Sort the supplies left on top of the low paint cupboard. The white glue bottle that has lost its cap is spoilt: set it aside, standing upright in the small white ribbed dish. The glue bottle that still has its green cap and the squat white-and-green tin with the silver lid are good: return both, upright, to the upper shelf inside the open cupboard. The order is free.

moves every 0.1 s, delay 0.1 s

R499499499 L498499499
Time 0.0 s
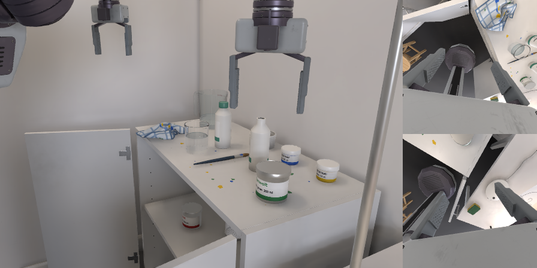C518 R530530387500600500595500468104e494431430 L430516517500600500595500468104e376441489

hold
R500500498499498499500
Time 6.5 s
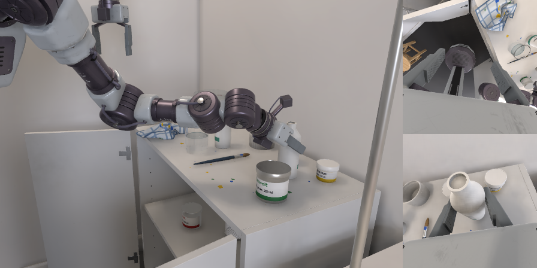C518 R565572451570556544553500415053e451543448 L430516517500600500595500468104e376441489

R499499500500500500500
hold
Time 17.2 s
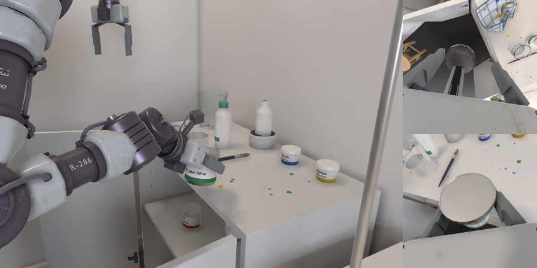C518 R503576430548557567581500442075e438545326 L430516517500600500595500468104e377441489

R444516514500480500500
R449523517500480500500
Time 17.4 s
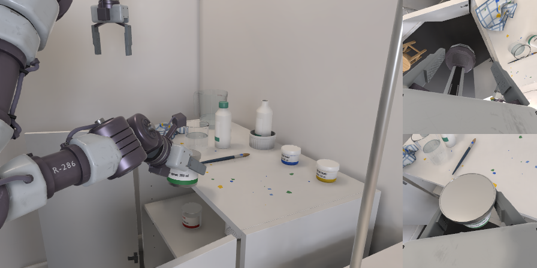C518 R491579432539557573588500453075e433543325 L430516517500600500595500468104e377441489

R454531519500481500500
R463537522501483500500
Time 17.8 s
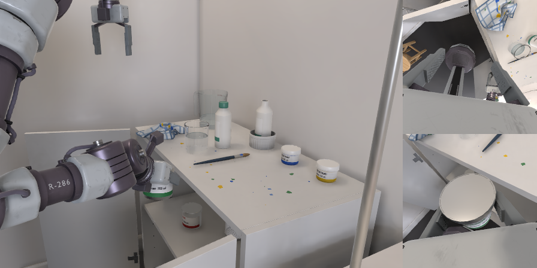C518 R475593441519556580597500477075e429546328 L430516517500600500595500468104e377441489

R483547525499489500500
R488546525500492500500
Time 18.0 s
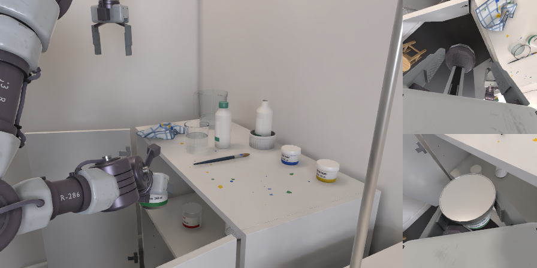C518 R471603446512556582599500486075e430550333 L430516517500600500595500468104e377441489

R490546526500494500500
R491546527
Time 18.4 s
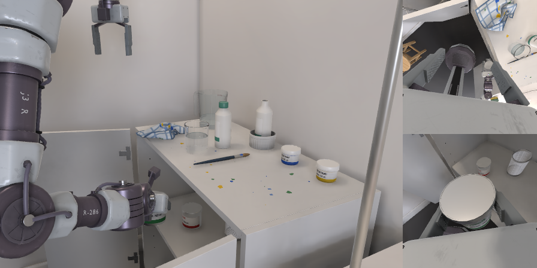C518 R467622458505556582600500493075e433559346 L430516517500600500595500468104e377441489

R494542528
R494535524500501500500
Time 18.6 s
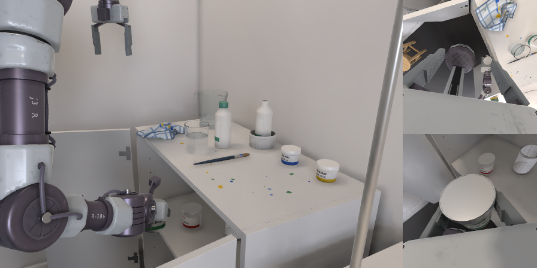C518 R466632464504557582600500494075e434563354 L430516517500600500595500468104e377441489

R495527519
R497515510
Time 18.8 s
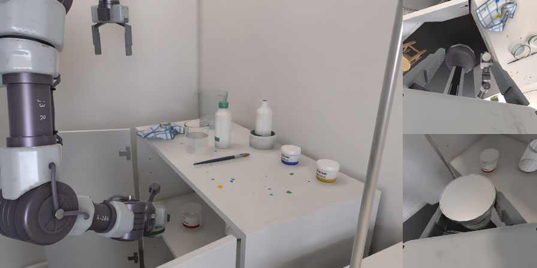C518 R465639469505556582600500494075e435565362 L430516517500600500595500468104e377441489

hold
R499498499
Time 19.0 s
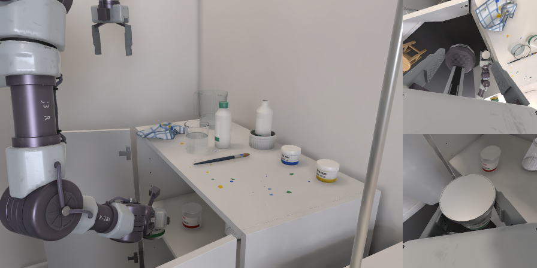C518 R465642471505556582600500494075e435567366 L430516517500600500595500468104e377441489

hold
hold
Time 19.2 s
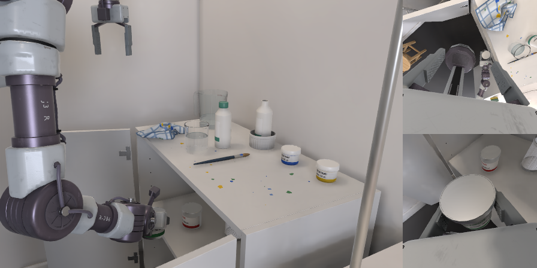C518 R465642471505557582600500493075e435567366 L430516517500600500595500468104e377441489

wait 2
R500498501
hold
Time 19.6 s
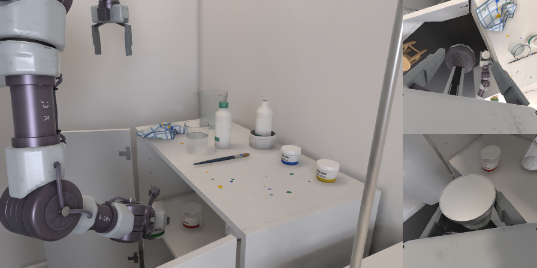C518 R465642471505557582600500493075e435567366 L430516517500600500595500468104e377441489

hold
R499499499
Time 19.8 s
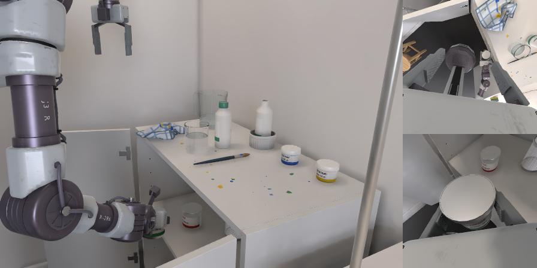C518 R465642471505557582600500493075e435567366 L430516517500600500595500468104e377441489

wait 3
R499500499 L498501499
R499506499e497509502 L498507499e501509500
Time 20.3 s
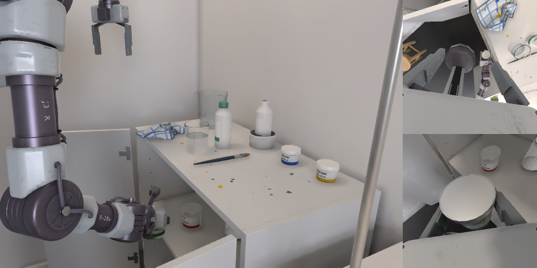C518 R465642471505557582600500493075e435567366 L430516517500600500595500468104e377441489

R499515500e497518502 L498516499e502518500
R499523500e499523502 L498524499e502525500
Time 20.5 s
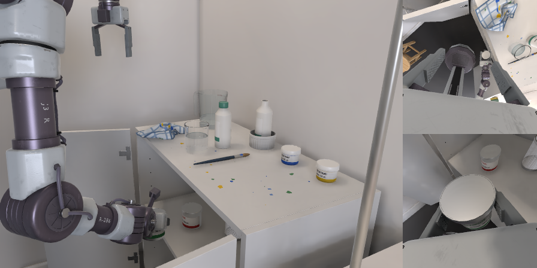C518 R465644471505557582600500493075e435568366 L430519517500600500595500468104e377442489

R500526500e502523503 L499527499e501527502
R500524499e501522502 L499525499e501525502
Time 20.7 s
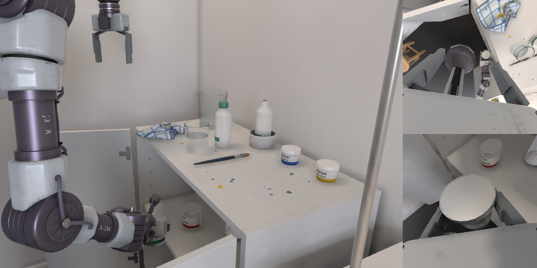C518 R465650471505557582600500493075e435572367 L430524517500600500595500468104e377447489

R499521499e500522501 L498522498e501523500
R499519499e500522500 L498520499e501522499
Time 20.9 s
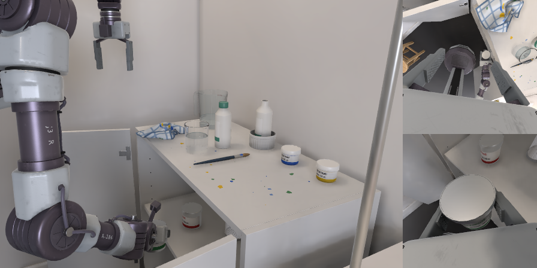C518 R465655471505557582600500493075e435577367 L430529517500600500595500468104e377452489

R499518499e500522499 L498518499e502522499
R499513500e499521497 L498514499e503519497
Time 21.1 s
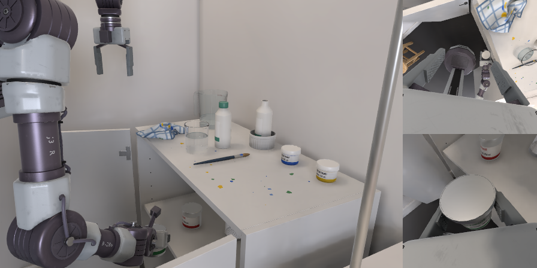C518 R465659471505557582600500493075e435581367 L430534517500600500595500468104e376456489

R499505500e499512498
Re500504500
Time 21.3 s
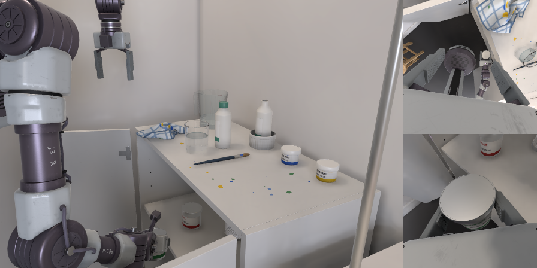C518 R465662471505557582600500493075e435586367 L430536517500600500595500468104e377460489

hold
hold
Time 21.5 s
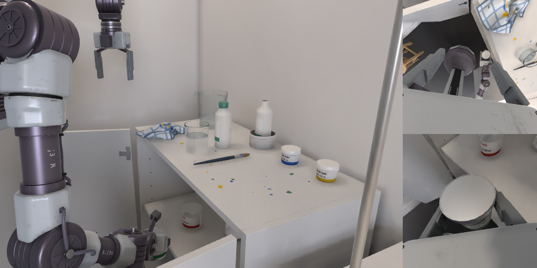C518 R465662471505557582600500493075e434587366 L430536517500600500595500468104e377461488

hold
R502499500500501499500
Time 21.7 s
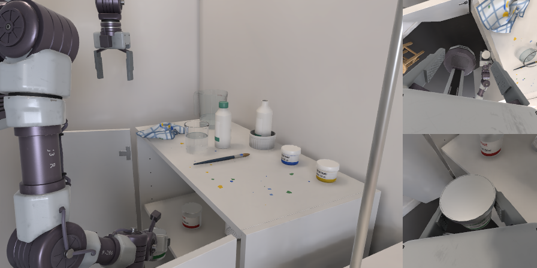C518 R465662471505557582600500493075e435587366 L430536517500600500595500468104e377461489

R512502503500504499500
R525504507500507500500
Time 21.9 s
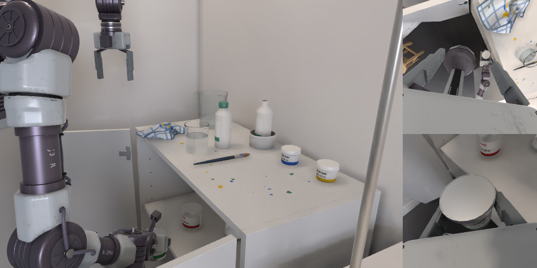C518 R465662471506557582600500492075e434587367 L430536517500600500595500468104e377461489

R540506510500511500500
R550507511500514500500 L499500499
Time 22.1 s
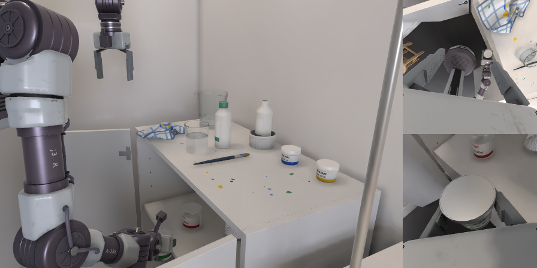C518 R472663473511556582599500487075e435587369 L430536517500600500595500468104e377461489

R555507509500516500500
R557505507500516499500
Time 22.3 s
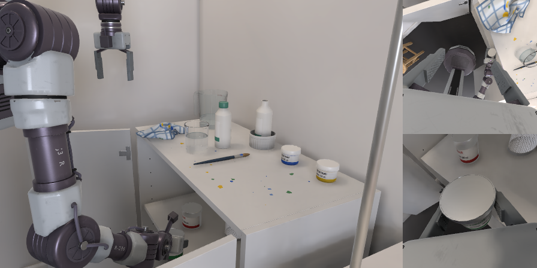C518 R483665476519556580597500476075e438588374 L430536517500600500595500468104e377461489

R556505504499516499500
R553505502499515500500
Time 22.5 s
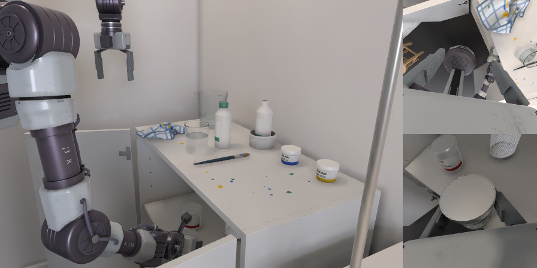C518 R495667477529556578594500465075e441589380 L430536517500600500595500468104e377461489

R545507500500513500500
R535509498500510500500
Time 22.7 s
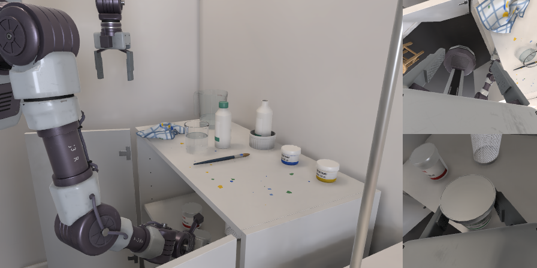C518 R506668477536557574590500456075e445588386 L430536517500600500595500468104e377461489

R520511498500506500500
R510509498
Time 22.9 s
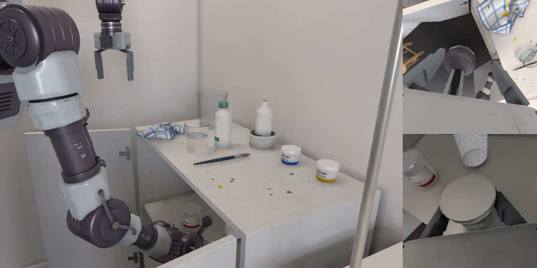C518 R512671477541556572587500450075e449588391 L430536517500600500595500468104e377461489

R503507498499501500500
R501503499499501500529
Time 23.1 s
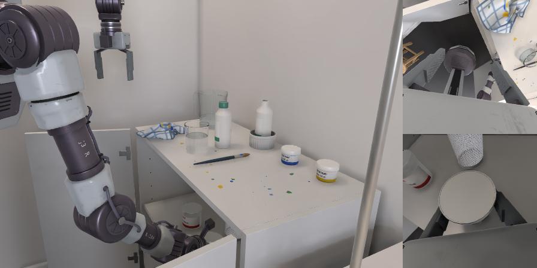C518 R514673477542556571586500449075e451587393 L430536517500600500595500468104e377461489

hold
hold
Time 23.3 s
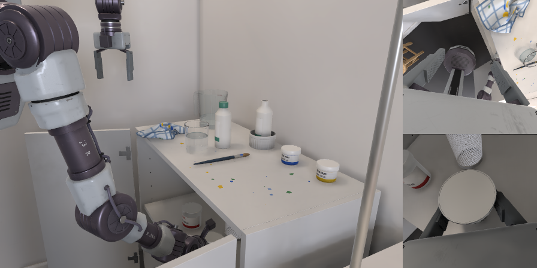C518 R514673477542557571586500449078e452587394 L430536517500600500595500468104e377461489

hold
hold
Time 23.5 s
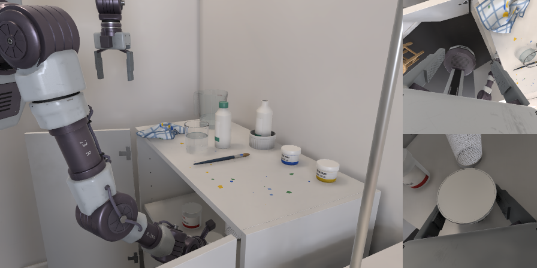C518 R514673477542557571586500449094e452587395 L430536517500600500595500468104e377461489

hold
hold
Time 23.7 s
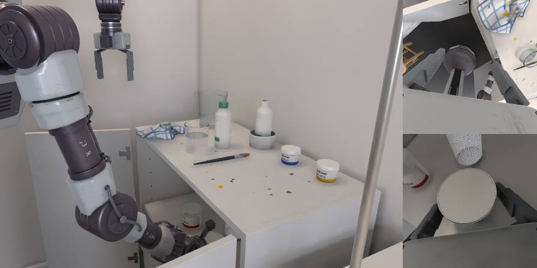C518 R514673477542557571586500449104e452587395 L430536517500600500595500468104e377461489

hold
R494492491
R487483482500499500500
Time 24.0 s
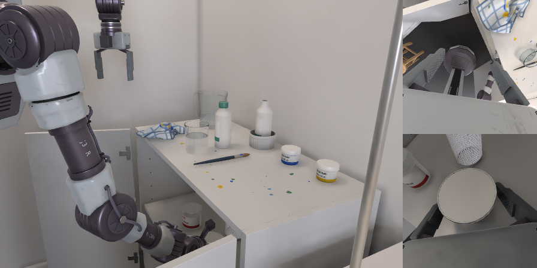C518 R514673477542557571586500449104e452587394 L430536517500600500595500468104e377461489

R479474474
R473467474499497501500
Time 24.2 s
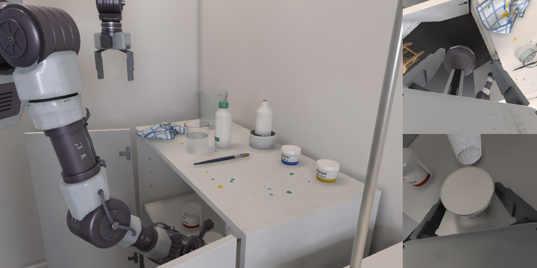C518 R512671473542557571586500449104e448588388 L430536517500600500595500468104e377461489

R466463480497495502500
R461461490495493502500
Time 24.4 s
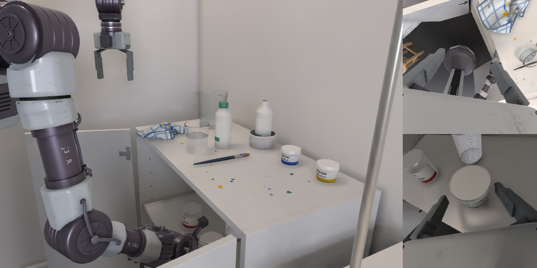C518 R506664468541558571587500450104e441588378 L430536517500600500595500468104e377461489

R458461500495491503500
R457461507494490503500
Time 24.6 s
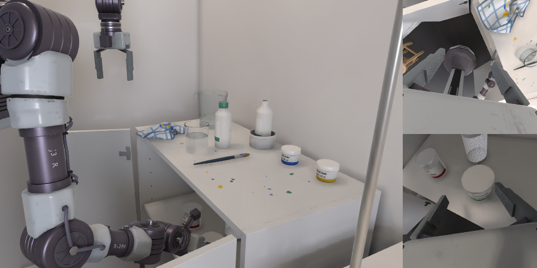C518 R499656465537561570589500454104e435588370 L430536517500600500595500468104e377461489

R458461511494490502500e488498492
R457462513494489502500e490499498
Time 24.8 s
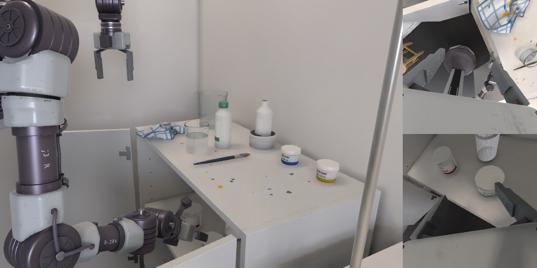C518 R490649466530565570592500460104e432587366 L430536517500600500595500468104e377461489

R458462515494489502500
R459462516495489502500
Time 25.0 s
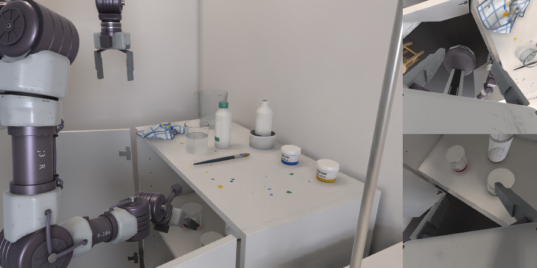C518 R482641469525568569594500467104e429586365 L430536517500600500595500468104e377461488

R459461517496490501500
R460461517497491501500
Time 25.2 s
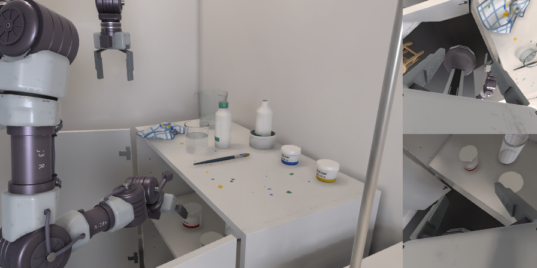C518 R474633472519571568597500474104e429586366 L430536517500600500595500468104e377461489

R461460518499491501500
R462459518501492500500
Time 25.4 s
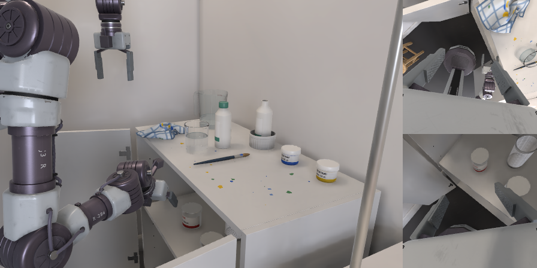C518 R466625476514573567598500480104e428587368 L430536517500600500595500468104e377461489

R464457518503493499500
R466455518505494499500
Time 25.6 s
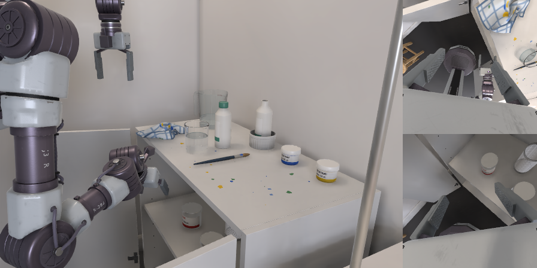C518 R459617479510573568599500485104e428587371 L430536517500600500595500468104e377461489

R471452519507496500500
R476450519508498500500
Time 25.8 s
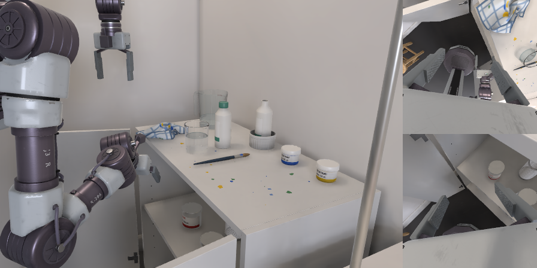C518 R452608483508570571599499489104e427588374 L430536517500600500595500468104e377461489

R486448520509501499500e499503529
R496447521510504499500e490501535
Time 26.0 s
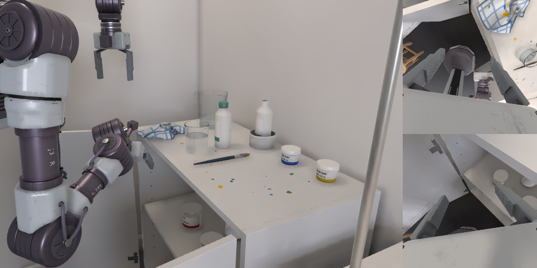C518 R447598487507566574600500491104e429589379 L430536517500600500595500468104e377461489

R509448522509507499500
R521452520507510499500
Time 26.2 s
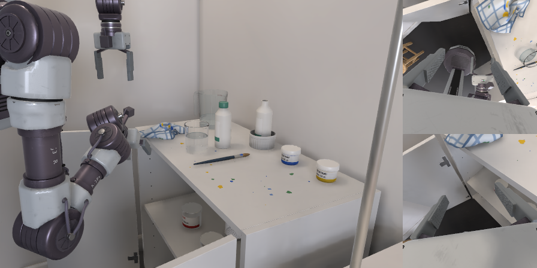C518 R446587491510561579599500488104e426589385 L430536517500600500595500468104e377461488

R532457517505512499500
R540462514503512499500
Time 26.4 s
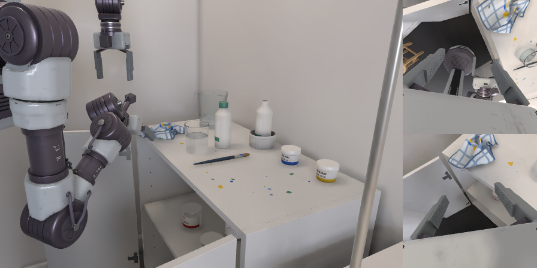C518 R450577496515557581598500481104e427589394 L430536517500600500595500468104e377461488

R546467510501512500500
R550471506500512500500
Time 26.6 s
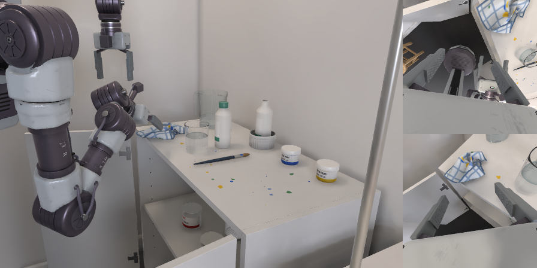C518 R458570499523555580596500473104e428588402 L430536517500600500595500468104e377461488

R553476502498511500500
R555481498497509501500
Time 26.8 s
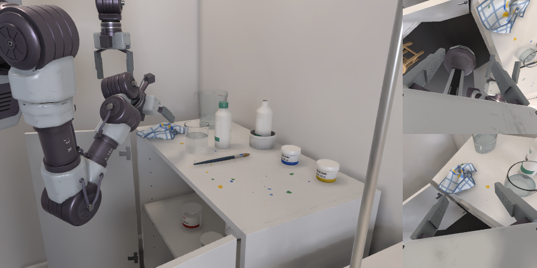C518 R468564501529555578594500465104e430586410 L430536517500600500595500468104e377461489

R555485495496508502500
R556489492495507502500
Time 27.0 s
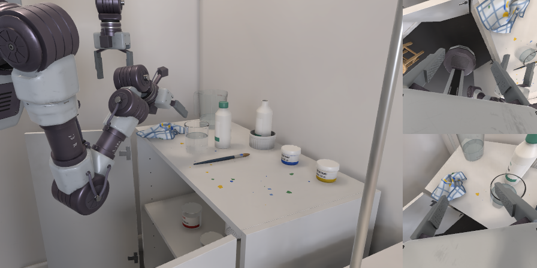C518 R479560501533557575591500459104e431584418 L430536517500600500595500468104e377461489

R556492489494506502500
R555495487494505502500
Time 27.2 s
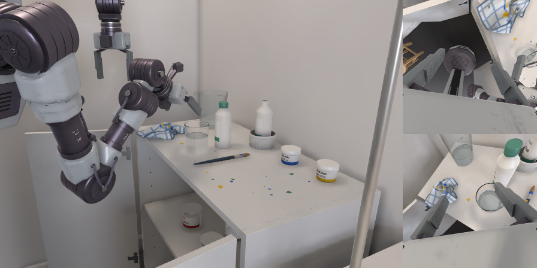C518 R490558499535560572589501455104e434581426 L430536517500600500595500468104e377461489

R549497487494504502500
R539499488495503502500
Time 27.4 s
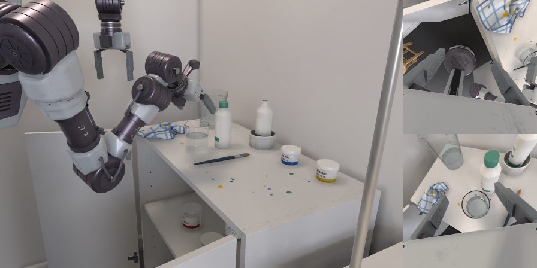C518 R502557497536564568588501453104e439577432 L430536517500600500595500468104e377461489

R523499491
R509499495
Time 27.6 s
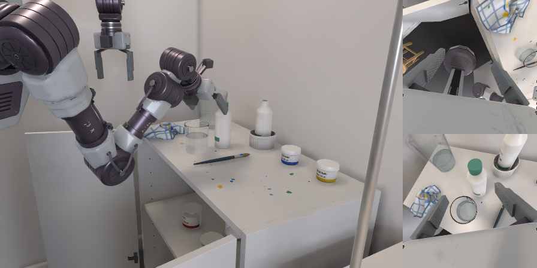C518 R510557495536567565587501451104e444574436 L430536517500600500595500468104e377461489

R500499498
hold
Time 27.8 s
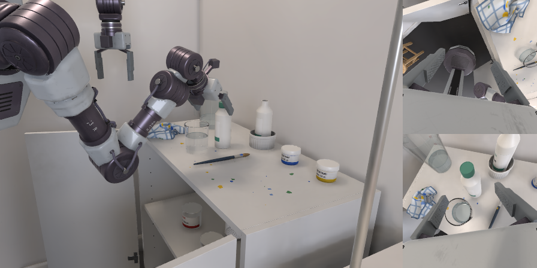C518 R512557494536567565587501451104e446574436 L430536517500600500595500468104e377461489

hold
R506510508498501500479
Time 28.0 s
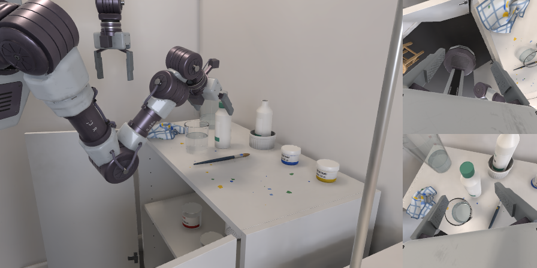C518 R512557494536567564587500450104e446574436 L430536517500600500595500468104e377461489

R513522518497501501500
R518530525497501501500
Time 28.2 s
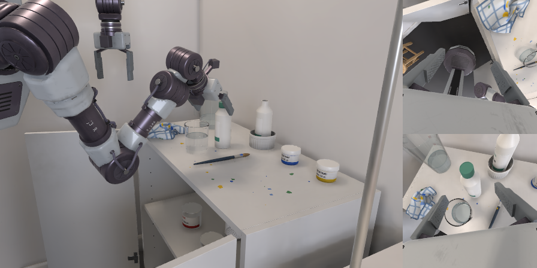C518 R513558495537568564587500450102e447574435 L430536517500600500595500468104e377461489

R519532528499500500460
R515529525500500500460
